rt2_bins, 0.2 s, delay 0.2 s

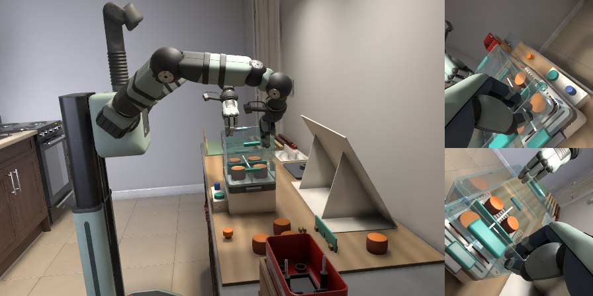R 525 -319 233, -1 1 -100, -1 100 1, 0, tips 13 34 104, 20 45 106, 5 45 105, -8 36 47. L 434 -112 235, 0 2 -100, -1 100 2, 0, tips 12 -34 103, 19 -45 106, 5 -45 105, -8 -36 47. Base. Camera 320 -1287 462, 7 97 -23, 99 -9 -6

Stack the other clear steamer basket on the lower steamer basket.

0 128 129 124 128 129 128 255 128 128 128 128 128 128 128 128 128 128 128 128 128 128 124 127 129 128 255 128 128 128 128 128 128 128 128 128 128 128 128 128 128 128
